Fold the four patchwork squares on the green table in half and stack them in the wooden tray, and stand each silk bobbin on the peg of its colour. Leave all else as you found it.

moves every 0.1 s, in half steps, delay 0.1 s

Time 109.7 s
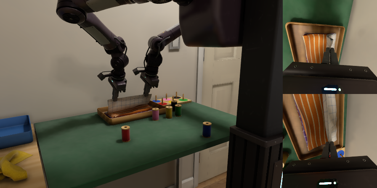C515 R504576537479591535454459579002e580469520 L465576515479591535455459579002e447473433

R514518480504500502500 L513518478505500503500e500506496
R515518479504500502500 L512518479e501506498
R516520477504500502500 L513520478503500504500
R514518480505500503500 L512516479504500504500
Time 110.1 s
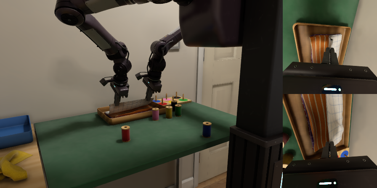C515 R507580533478590538455456578002e580471520 L467580511478590538455456578002e447474432

R515518479 L513518478505500503500
R516516477503500504500 L513516478504500502500
R515516479 L514516476504500502500
R517516479504500502500 L513516478
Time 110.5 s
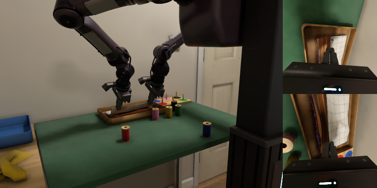C515 R510584528476588540456453577002e581474520 L470584506477588541456453577002e447477429

R512512484 L511512483
R511508487502500501500 L509508487501500503500
hold
hold
